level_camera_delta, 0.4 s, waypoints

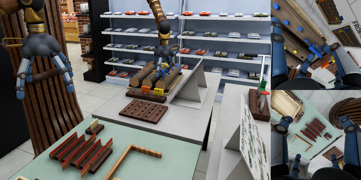R -325 282 706, 0 100 0, 48 0 87, 195, tips 0 -110 179, 109 0 179, 0 109 179, -109 0 179. L 183 467 1355, 2 100 1, 91 -2 -42, 25, tips 0 22 178, 137 0 165, 0 -22 178, -137 0 165. Base. Camera 621, -1 41 91, 100 2 0

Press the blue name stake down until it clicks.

R500500500 L502478500499501503488t500493501i508500493m500507501r491500493 B500500500
